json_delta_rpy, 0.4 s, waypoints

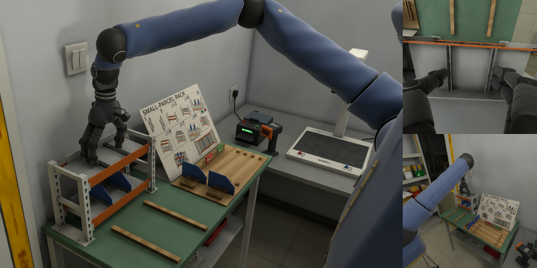R 877 75 213, 7 0 -100, -1 100 0, 95, tips 0 -60 177, 15 58 178, -15 58 178. Base. Camera 150 787 769, 43 -79 -44, -86 -50 6

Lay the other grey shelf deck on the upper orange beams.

{"arm": {"position": {"x": 1.5, "y": -0.3, "z": -4.5}, "rotation": {"roll": -0.3, "pitch": 3.2, "yaw": 0.0}, "grip": 0.53, "thumb": {"thumb_x": 0.0, "thumb_y": 30.2, "thumb_z": -3.0}, "index": {"index_x": 0.0, "index_y": -24.2, "index_z": -1.7}, "middle": {"middle_x": 0.0, "middle_y": -24.2, "middle_z": -1.8}}}
